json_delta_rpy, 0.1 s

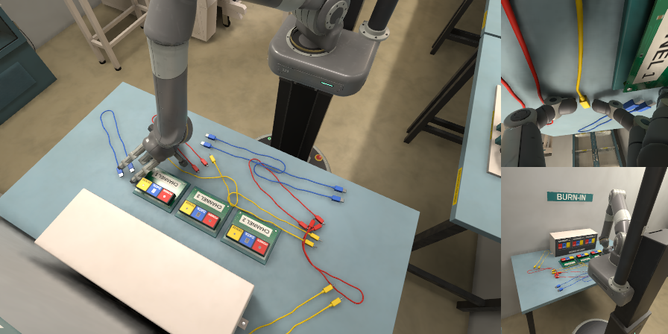R 449 -384 8, -4 -52 -85, 96 -25 11, 23, tips 0 -24 157, 30 125 157, 0 22 160, -30 124 157. Base. Camera 778 136 839, -44 -20 -87, -43 90 1

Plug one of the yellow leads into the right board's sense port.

{"arm": {"position": {"x": 0.1, "y": 0.4, "z": -0.6}, "rotation": {"roll": -1.0, "pitch": 0.6, "yaw": -0.3}}}
